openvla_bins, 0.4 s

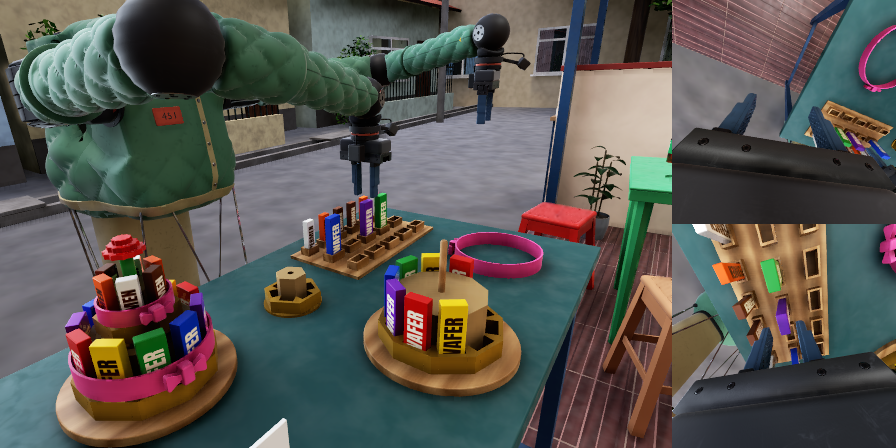R 70 -78 964, 4 94 34, 79 18 -59, 34. L 399 -286 1108, 4 94 34, -48 32 -82, 74. Base. Camera 391, -4 -94 -34

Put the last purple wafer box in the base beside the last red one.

128 137 132 128 128 128 79 128 128 128 128 128 128 172 128 128 128
